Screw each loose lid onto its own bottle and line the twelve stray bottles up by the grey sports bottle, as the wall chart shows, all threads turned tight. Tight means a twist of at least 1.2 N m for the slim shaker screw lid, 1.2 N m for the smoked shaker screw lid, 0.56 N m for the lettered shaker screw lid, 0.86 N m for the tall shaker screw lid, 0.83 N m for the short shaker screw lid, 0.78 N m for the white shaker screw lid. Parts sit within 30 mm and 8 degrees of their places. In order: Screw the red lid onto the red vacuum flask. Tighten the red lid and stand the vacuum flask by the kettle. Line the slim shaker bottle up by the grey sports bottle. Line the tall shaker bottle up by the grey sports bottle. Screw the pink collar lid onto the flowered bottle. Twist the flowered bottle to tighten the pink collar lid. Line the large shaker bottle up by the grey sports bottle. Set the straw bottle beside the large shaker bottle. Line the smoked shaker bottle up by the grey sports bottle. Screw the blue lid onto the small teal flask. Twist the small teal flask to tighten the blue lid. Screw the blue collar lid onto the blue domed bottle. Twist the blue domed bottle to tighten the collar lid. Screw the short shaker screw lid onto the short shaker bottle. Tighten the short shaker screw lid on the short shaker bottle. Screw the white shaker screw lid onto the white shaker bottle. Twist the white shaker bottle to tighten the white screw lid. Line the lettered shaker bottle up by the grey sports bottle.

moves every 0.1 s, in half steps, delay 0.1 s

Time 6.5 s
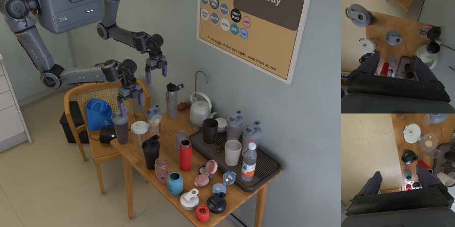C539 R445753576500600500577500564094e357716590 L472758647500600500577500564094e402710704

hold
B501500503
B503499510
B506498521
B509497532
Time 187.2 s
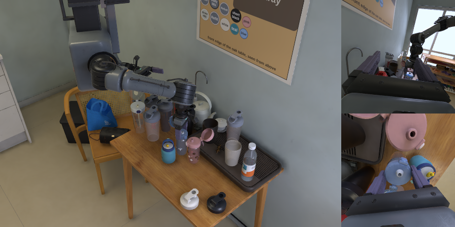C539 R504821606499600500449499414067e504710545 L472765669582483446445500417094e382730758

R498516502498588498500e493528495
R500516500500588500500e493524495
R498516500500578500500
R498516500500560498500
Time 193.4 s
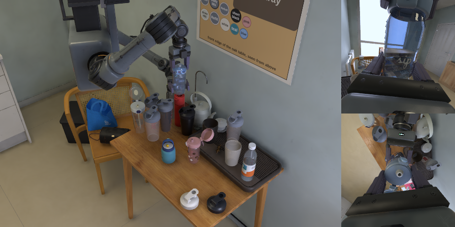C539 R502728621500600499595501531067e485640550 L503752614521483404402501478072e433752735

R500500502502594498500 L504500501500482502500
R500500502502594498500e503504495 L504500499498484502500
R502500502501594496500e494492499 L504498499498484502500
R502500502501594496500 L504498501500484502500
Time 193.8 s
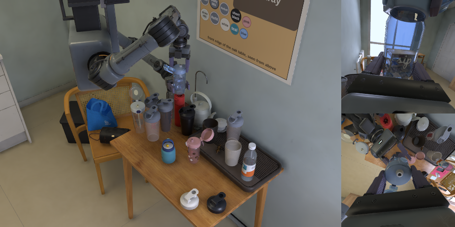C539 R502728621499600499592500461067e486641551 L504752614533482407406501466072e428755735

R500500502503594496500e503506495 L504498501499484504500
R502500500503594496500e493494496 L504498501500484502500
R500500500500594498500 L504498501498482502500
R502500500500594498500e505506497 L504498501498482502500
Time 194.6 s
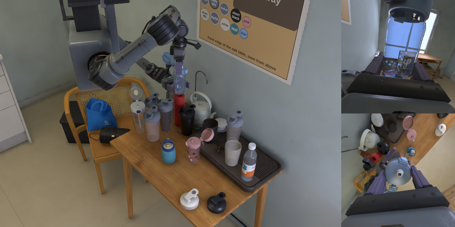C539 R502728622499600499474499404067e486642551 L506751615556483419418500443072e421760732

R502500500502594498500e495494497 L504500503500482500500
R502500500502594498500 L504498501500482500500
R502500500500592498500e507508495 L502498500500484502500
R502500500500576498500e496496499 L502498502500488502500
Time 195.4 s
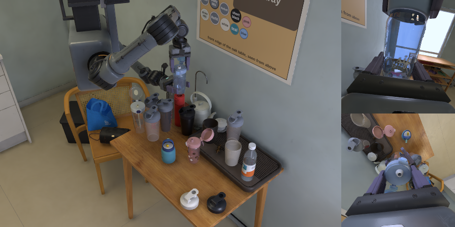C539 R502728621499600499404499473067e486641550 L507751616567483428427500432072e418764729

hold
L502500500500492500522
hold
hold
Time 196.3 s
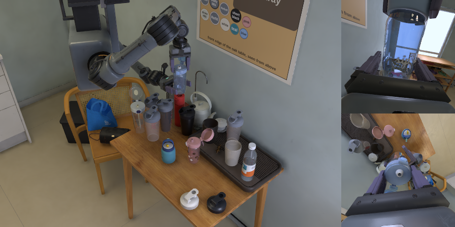C539 R502728622499600500403499477067e486641550 L507751616569483430429500430094e417765728

hold
hold
L493500507
L485504515
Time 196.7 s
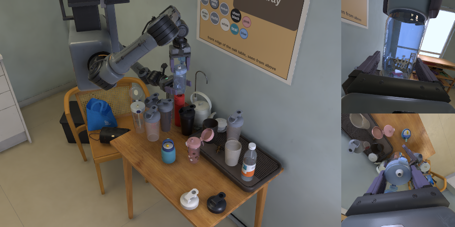C539 R502728622499600500403499477067e486641550 L507751616570483431429500429094e416765728

R499506494500496500500 L469508531
R500518482500492500500 L456510544
R499534465500484500500 L443514558498498500500
R500548451500474500500 L435518569498496500500
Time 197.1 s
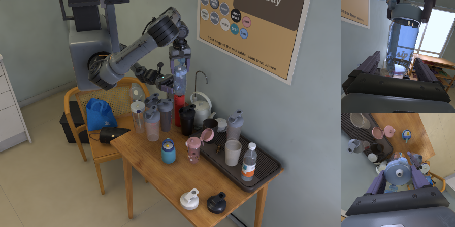C539 R502731619499600500404499472067e487643546 L499753624570483431430500429094e406760737

R498562436500462500500e504522452 L436520577500494500500
R500570429500452500500e500524447 L441520582500490500500
R500572427500446500500 L448522585500486500500
R499572424500442500500 L452526588500484500500
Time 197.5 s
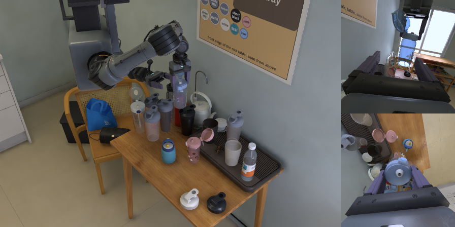C539 R502745604499600500417500444067e488649535 L485757641574483435434500425094e391748749

R499572426500438498500e504546442 L457524591498486500500
R500574429500436498500e506562438 L460524590498486500500
R502578431498436500500e508576438 L466522579500488498500
R501580433498436500500e504576448 L471520564500492498500
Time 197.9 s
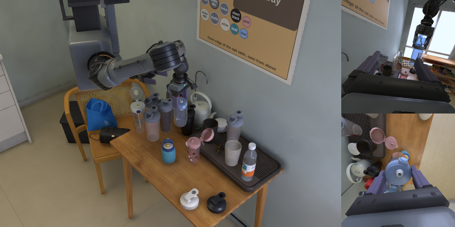C539 R502760590500600501447501415067e489658524 L476762658580483443442499419094e383738754

R499584443500436500500e501576453 L481512545498494500500
R499590453500438500500e503582464 L489508526498496500500
R500598469500444500500e509592477 L496504511
R501598484500448500500e512586490
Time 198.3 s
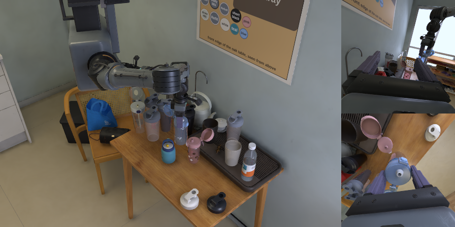C539 R502782577500600500498500400067e490681513 L471765669583482446445499416094e380731757

R501590494500456498500e509578496
R500576498500468498500e509560506
R500554500500480500500e509538508
R502530500500488500500e507518507
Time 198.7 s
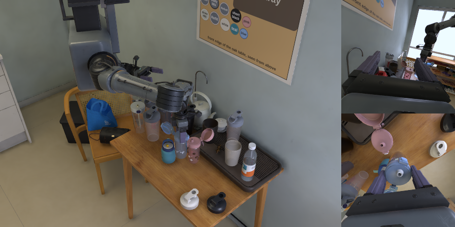C539 R502801575500600499527499404067e492694513 L471765669583482447446499416094e380731757

R502514500
hold
hold
hold
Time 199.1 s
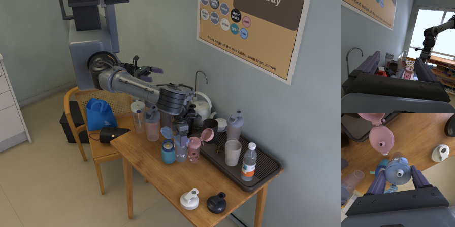C539 R503804575500600499530499405067e493695514 L471765669583482447446499416094e380731757

hold
hold
R500488500500496500500
R500472500500488500500
R500448500500476500500
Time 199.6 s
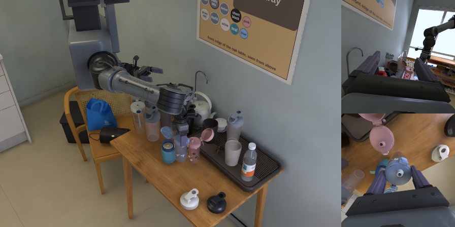C539 R503802575500600499532499405067e492694513 L471765669583482447446499416094e380731757

R500428502500464500500
R500418502500454500500
R498420502500450500500
R495440503500456500500e489462496
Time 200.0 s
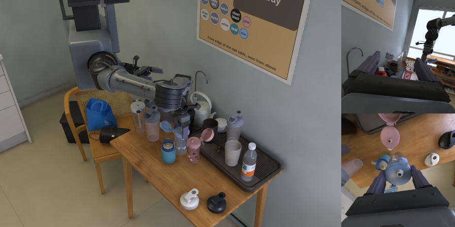C539 R503788575501600500555499416067e490687511 L471765669583482446446499416094e380731757

R493468503500464502500
R495510503500462502500
R500550502500454500500
R500582500500442500500
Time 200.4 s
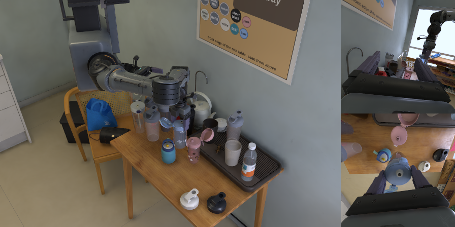C539 R502783576500600500581500442067e490685511 L471765669583482447446499416094e380731757

R500598500500432500500e518558514
R500602500500432498500e516566513
R500598500500438498500e513554517
R500586500500454500500e511548516
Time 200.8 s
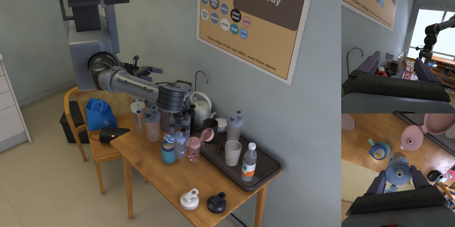C539 R501805576501600500599499487067e494697515 L471765669583482447446499416094e380731757

R500572500500470500500e503552507
R500552500e498544502
R500536498500496500500e499528504
R502522498e502510502
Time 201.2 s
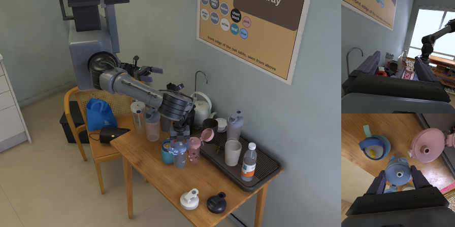C539 R501818576500600500600500506067e494705517 L471765669583482447446499416094e380731757

R500514500
R500506500
R500502500
hold
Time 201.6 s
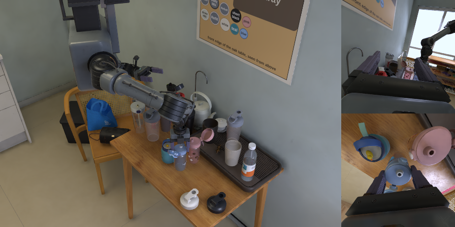C539 R502822576500600500600500507067e494707518 L471765669583482447446499416094e380731757

hold
R498502500500500498513
hold
hold
hold
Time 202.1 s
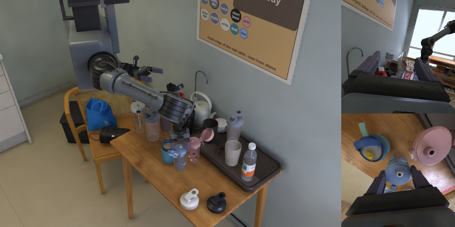C539 R502822576501600500600499507067e494707517 L471765669583482447446499416094e380731757

hold
hold
hold
hold
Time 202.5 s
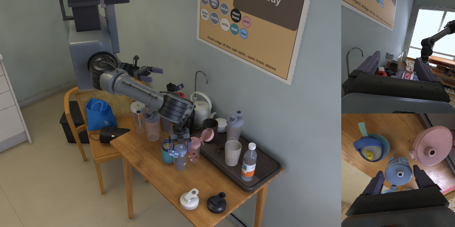C539 R501822576501600500600499507080e494707517 L471765669583482447446499416094e380731757

hold
hold
hold
hold
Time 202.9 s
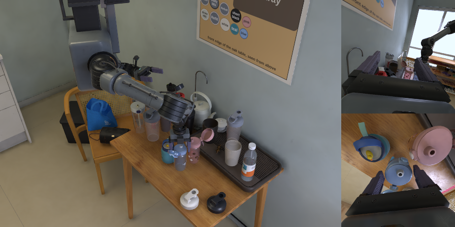C539 R501822576501600500600499507080e494707517 L471765669583482447446499416094e380731757

hold
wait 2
R500488500
R500474500
R502456500
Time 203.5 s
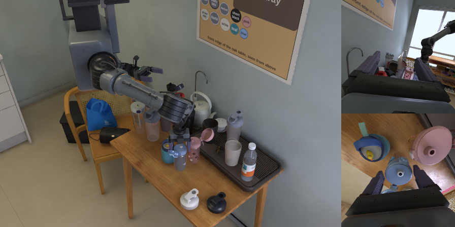C539 R501820576501600500600499507080e494706517 L471765669583482447446499416094e380731757

R500438500500502502500
R503418496500510502500
R505406493500518500500
R514414480500522500500
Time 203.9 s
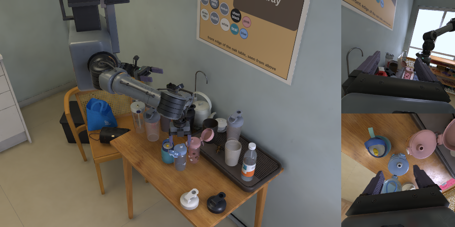C539 R502805576501600500600499502080e491697512 L471765669583482446446499416094e380731757

R523436466500524500500e472464466
R537466446500528502500e469478463
R548494432500530502500e467498463
R554520425500534500500e470508467
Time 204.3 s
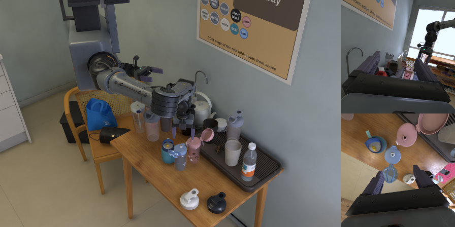C539 R509793566500600500598500482080e484693503 L471765669583482446446499416094e380731757

R552538425500536500500
R549548428500536500500
R548554432500536500500
R548556432498536500500
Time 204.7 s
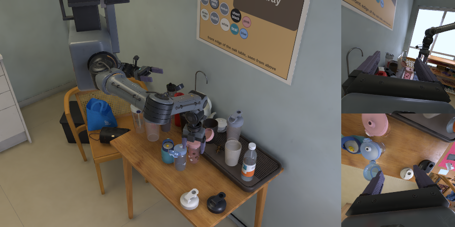C539 R519800552500600500591500459080e481696500 L471765669583482446446499416094e380731757

R549558430498536498500
R551560429500536498500
R551562427500534500500
R548558434500528500500
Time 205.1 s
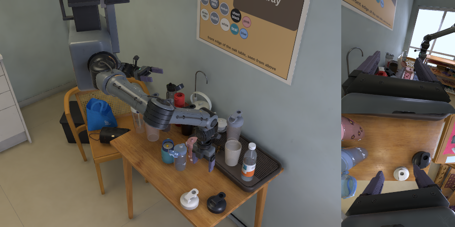C539 R531815535500600500574500433080e482703502 L471765669583482447446499416094e380731757

R542550445500522498500
R528534461498514498500e515516517
R517520475498506500500
R510508490500502500500
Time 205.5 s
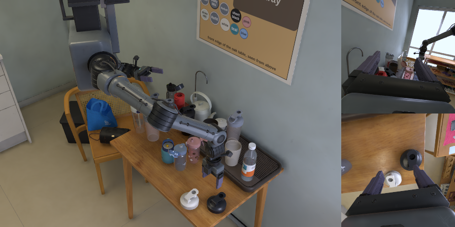C539 R539825524500600500564500423080e486708506 L471765669583482447446499416094e380731757

hold
R500500500
hold
hold
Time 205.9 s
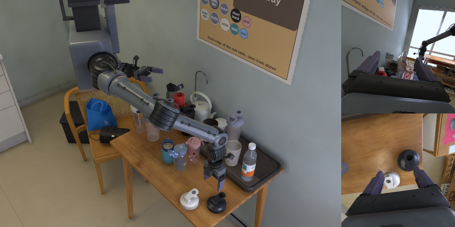C539 R540826523500600500563500422080e486708506 L471765669583482447446499416094e380731757

R506506491500500498476
R512516482
R518528469500498500500
R526536462
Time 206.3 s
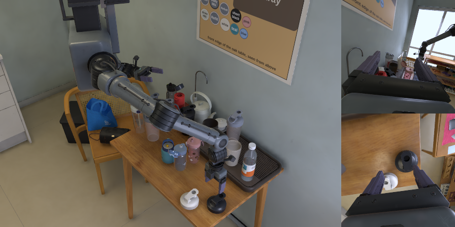C539 R543829519500600500564500423064e487710508 L471765669583482447446499416094e380731757

R521544467
R512548480
R505546493
R502540498
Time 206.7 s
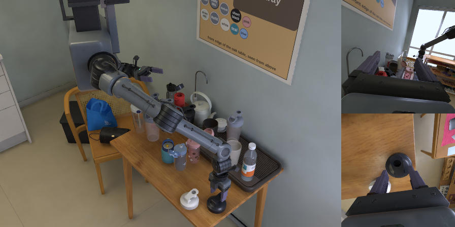C539 R546839514500600500564500423056e490719515 L471765669583482447446499416094e380731757

R500532500
R500524500
R500512500
hold
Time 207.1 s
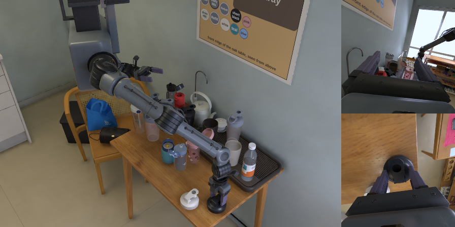C539 R546844514500600500564500423056e490723518 L471765669583482447446499416094e380731757

hold
hold
R502500500500498500460
R500500500500498500460
R500500500500500500460
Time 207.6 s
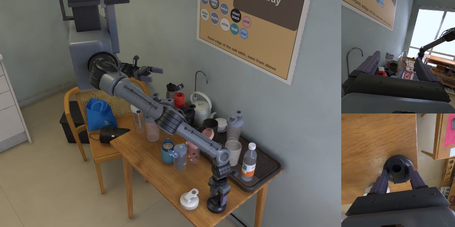C539 R546844514500600500564500424056e490723518 L471765669583482447446499416094e380731757

R500500500
hold
R500500502500500500460
R500500500500500500490
